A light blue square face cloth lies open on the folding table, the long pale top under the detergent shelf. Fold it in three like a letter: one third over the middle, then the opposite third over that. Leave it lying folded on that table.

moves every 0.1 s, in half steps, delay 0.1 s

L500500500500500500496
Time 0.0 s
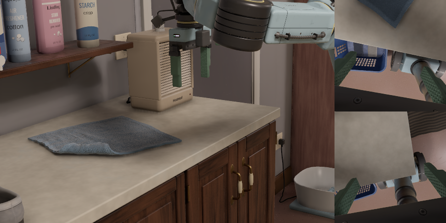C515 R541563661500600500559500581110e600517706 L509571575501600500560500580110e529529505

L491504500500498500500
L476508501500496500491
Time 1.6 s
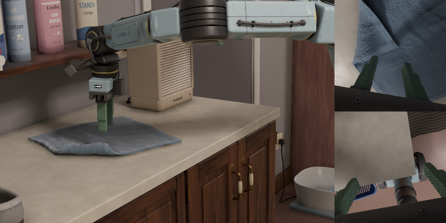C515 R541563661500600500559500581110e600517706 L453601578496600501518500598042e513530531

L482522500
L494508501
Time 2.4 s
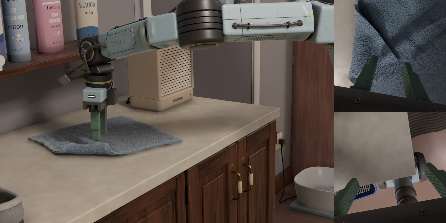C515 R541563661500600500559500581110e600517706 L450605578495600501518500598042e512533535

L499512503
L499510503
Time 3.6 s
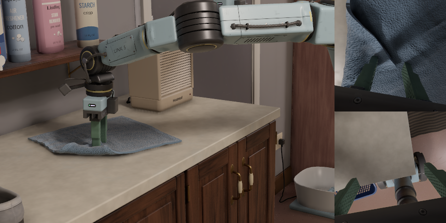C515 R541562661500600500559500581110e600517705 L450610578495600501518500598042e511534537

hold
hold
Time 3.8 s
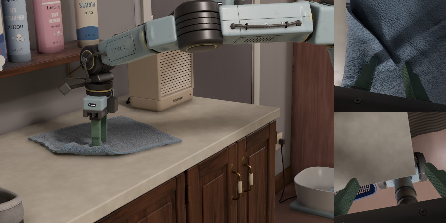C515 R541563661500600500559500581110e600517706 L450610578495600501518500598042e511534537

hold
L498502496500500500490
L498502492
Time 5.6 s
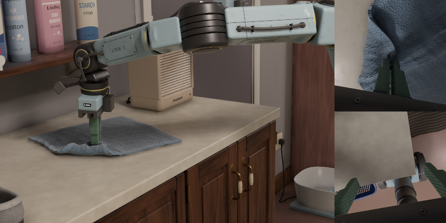C515 R541563661500600500559500581110e600517705 L449606571497599511517490598004e513535529

L487484426514500497500
L487502423498500501500
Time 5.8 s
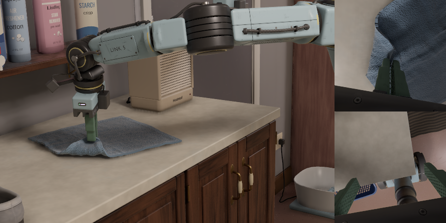C515 R541563661500600500559500581110e600517706 L447602565498598520517480597004e515535525

L487516426484500504500
L489526436475500504500
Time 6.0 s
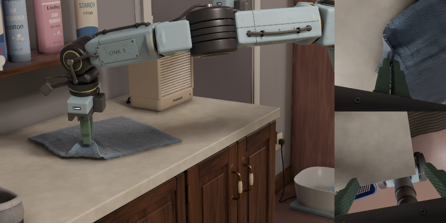C515 R541563661500600500559500581110e600517706 L446602557498598521517480596004e517536522

L490530446471500504500e497498511
L492526463475500504500e496496513
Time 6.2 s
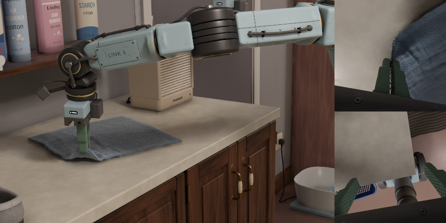C515 R541563661500600500559500581110e600517706 L445604549497599512517488598004e517536522

L495520478484500504500
L497512490
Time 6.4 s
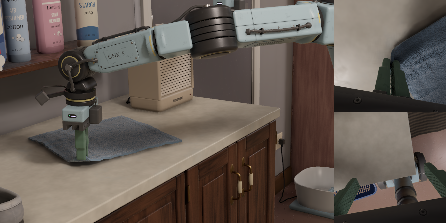C515 R541562661500600500559500581110e600517706 L444607545496600503517498598004e516536523

hold
L500500500498500501500
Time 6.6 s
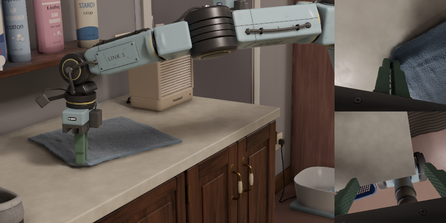C515 R541563661500600500559500581110e600517706 L444609544495600500517501598004e516536523

hold
hold
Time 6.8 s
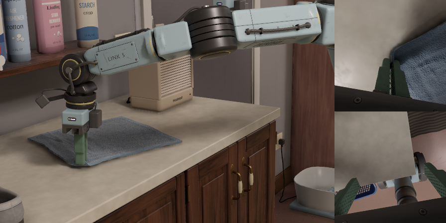C515 R541563661500600500559500581110e600517706 L444609544495600500517501598004e516536523

L499500494500500500510
L499500489500500500526
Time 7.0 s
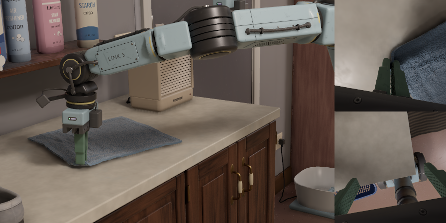C515 R541563661500600500559500581110e600517706 L444609544494600499517502598004e516536523

L497498486
L497494486
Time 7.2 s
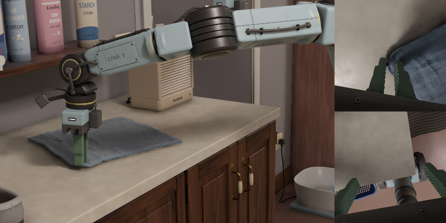C515 R541563661500600500559500581110e600517706 L444609543494600499517502598022e516536523

L496488493500508500500
L496482502500520500500
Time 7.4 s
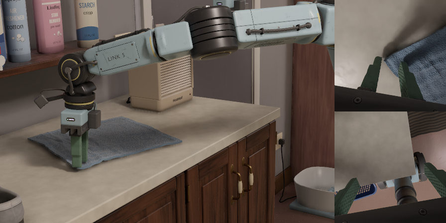C515 R541563661500600500559500581110e600517706 L443608541495600499517502598030e516536523

L495482507499528498500
L493486508499532498500
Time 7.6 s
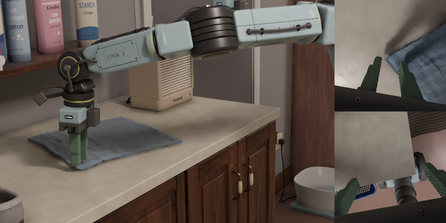C515 R541563661500600500559500581110e600517706 L443607541494600500524502597030e516536523

L493492508500536500500
L492494511502536499500
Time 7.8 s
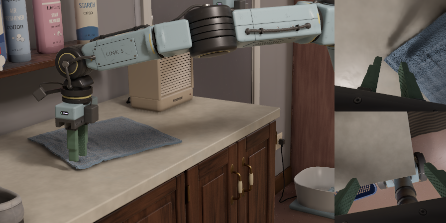C515 R541563661500600500559500581110e600517706 L442605542495600500535502594030e516536524

L491496509502536499500
L491498509500536500500
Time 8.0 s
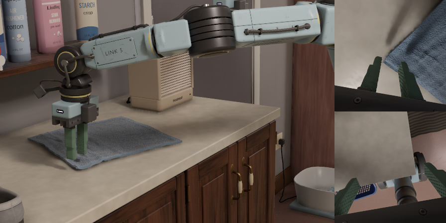C515 R541563661500600500559500581110e600517706 L441604543495600502548501588030e515536525

L491500509500536500500
L492504511499534498500
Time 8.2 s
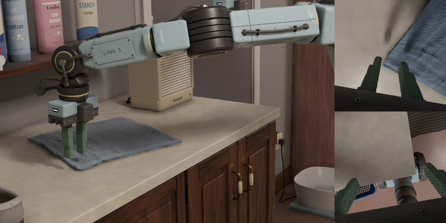C515 R541563661500600500559500581110e600517706 L440604544495600503559501581030e515536526

L493506508499534498500
L494508505500532500500
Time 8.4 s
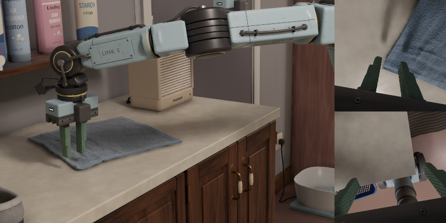C515 R541563661500600500559500581110e600517706 L440604545496600503569500572030e514537529

L496508502500524500500
L498506501500516500500
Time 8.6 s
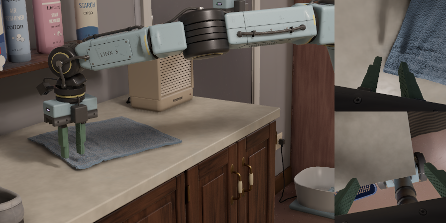C515 R541563661500600500559500581110e600517706 L439605545497600504577500563030e513538530

hold
hold
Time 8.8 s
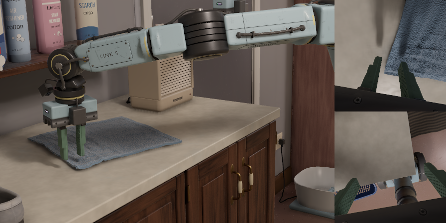C515 R541563661500600500559500581110e600517706 L439606546497600504581500558030e513538531

hold
L498502501
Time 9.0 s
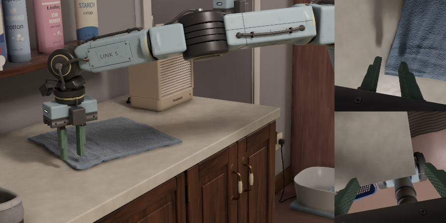C515 R541563661500600500559500581110e600517706 L439606546497600504582500558030e513538531

L496506502
L497510504
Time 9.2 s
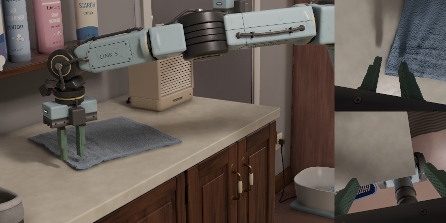C515 R541563661500600500559500581110e600517706 L438606546497600504582500558030e513538531

L498510501
L498508501
